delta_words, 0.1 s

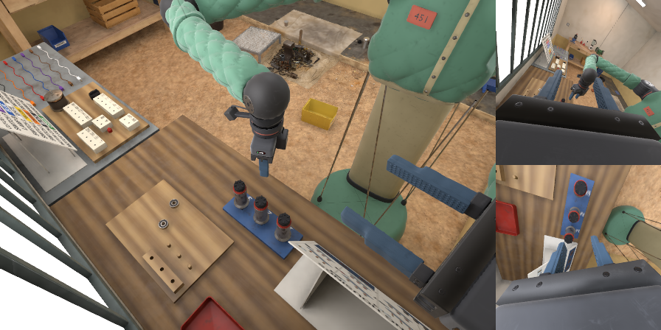R 18 581 452, 0 100 1, 24 -1 97, 47. L 112 251 154, -65 10 75, 71 -26 65, 60. Base. Camera 888, -4 79 61, 100 5 0

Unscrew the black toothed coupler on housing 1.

R right 5 down 11 near 8 cw 21 L right 0 B500500500
